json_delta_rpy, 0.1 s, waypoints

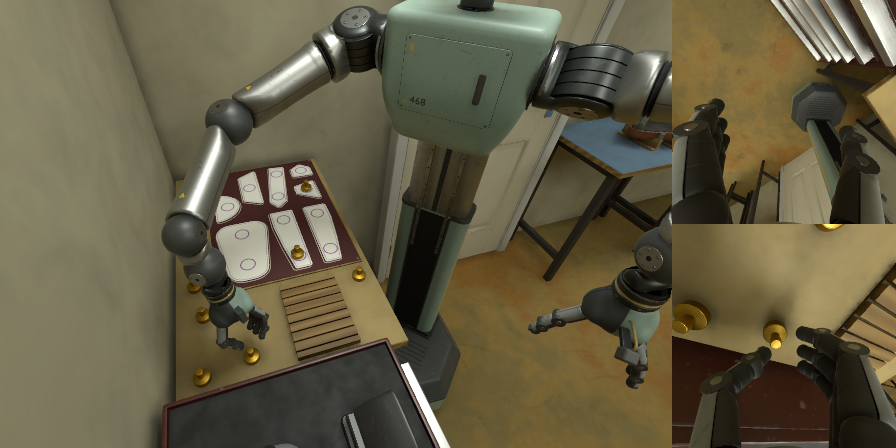R 589 -221 924, -5 22 -98, -98 18 9, 29, tips 0 -24 145, 23 22 146, 0 23 146, -23 23 146. L 380 382 1115, -1 0 -100, 0 -100 0, 126, tips 0 76 145, 23 -74 147, 0 -74 147, -23 -74 147. Base. Camera 866 166 1676, -64 -36 -67, -51 86 2

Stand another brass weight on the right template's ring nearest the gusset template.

{"right": {"position": {"x": 7.9, "y": 0.7, "z": -10.5}, "rotation": {"roll": -0.4, "pitch": -0.4, "yaw": -0.2}, "grip": 0.24, "thumb": {"thumb_x": 0.0, "thumb_y": -0.9, "thumb_z": 0.0}, "index": {"index_x": 0.0, "index_y": -0.5, "index_z": -0.1}, "middle": {"middle_x": 0.0, "middle_y": 1.3, "middle_z": 0.1}, "ring": {"ring_x": 0.0, "ring_y": 0.6, "ring_z": 0.2}}, "left": {"rotation": {"roll": 0.0, "pitch": -0.4, "yaw": 0.0}}}
